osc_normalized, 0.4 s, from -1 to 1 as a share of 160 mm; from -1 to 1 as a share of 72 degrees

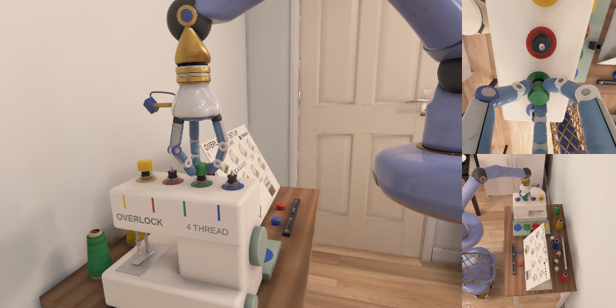R 555 283 274, 0 0 -100, -45 -89 0, 22, tips 0 -19 146, 17 6 145, -16 12 146. Base. Camera 325 742 414, 33 -91 -23, -94 -33 -4

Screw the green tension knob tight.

[-0.002, 0.002, 0.026, 0.000, 0.000, 0.000, 0.64, -0.006, -0.089, 0.035, 0.136, -0.012, 0.054, -0.079, 0.124, 0.063, 0.000, 0.000, 0.000]
